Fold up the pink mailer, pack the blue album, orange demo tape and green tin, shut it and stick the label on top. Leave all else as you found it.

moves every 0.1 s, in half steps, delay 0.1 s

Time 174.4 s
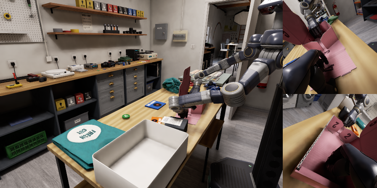C519 R610630560499600500449499414000t513545623i521551624m504549624r488551622l472553609e687558618 L572633491521597511455520413029t516485607i516424608m506457574r490460566l478461559e606563428

L505476508
L507468512t500499499
L509460517t500498498e497484486
L512462521t500497498e497484488
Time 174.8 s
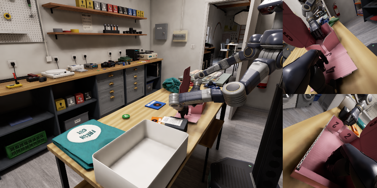C519 R610630560499600500449499414000t513545623i521551624m504549624r488551622l472553609e688558618 L573628492522597511455520413032t516487608i516424608m506457574r490460566l479461559e607562426

L514468525t500496498e498490494
L516474527t500495497
L518478527t499494497
L518482531
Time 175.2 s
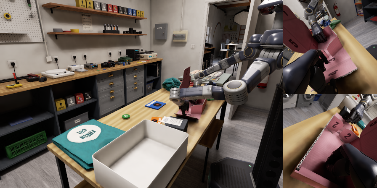C519 R610630560499600500449500414000t513545623i521551624m504549624r488551622l472553609e688558618 L574621495521597511455519413030t517486607i516424608m506457574r490460566l479461559e606559424

L521486535t499495497
L523490538
L523494536
L523496536t498500499
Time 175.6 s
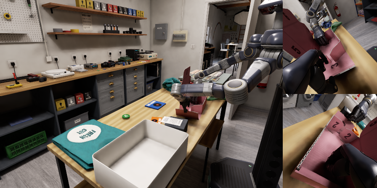C519 R610629560499600500449500414000t513545623i521551624m504549624r488551622l472553609e687558618 L577616500521597511455520413024t517479605i516424608m506457574r490460566l479461559e606558423

L521498535t498502500
L518498533t498504501e496500506
L518498531e494498506
L505494508t498505501
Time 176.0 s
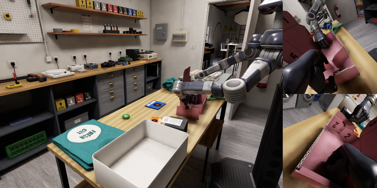C519 R610629560499600500449499414000t513545623i521551624m504549624r488551622l472553609e688558618 L581614506522597511455520413024t516479605i516424608m506457574r490460566l479461559e605558424

L481488465
L463496433t499503500
L458518419t501501500e507494485
L469528436
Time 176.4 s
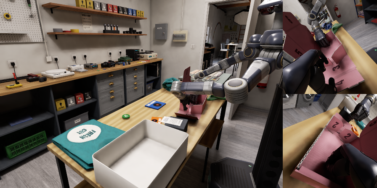C519 R610629560499600500449499414000t513545623i521551624m504549624r488551622l472553609e688558618 L575613497522597511455521413027t515483606i516424608m506457574r490460566l479461559e605557422

L486516471t501500500
L498504496
hold
hold
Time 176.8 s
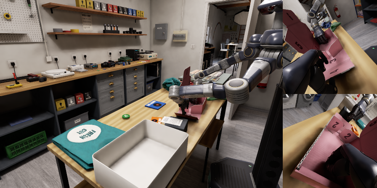C519 R610629560499600500449499414000t513545623i521551624m504549624r488551622l472553609e688558618 L572616491522597512455521413027t516483607i516424608m506457574r490460566l479461559e606557422

hold
R502478502
R502458502500500500500t503511496i500495498m501499499r500501500l500501500
R497456488492500505500t501494500i500505499m500509500r499509500l498509500
R492464477487500509500t501476501i500519500m499524502r500517500l500521500e508504499
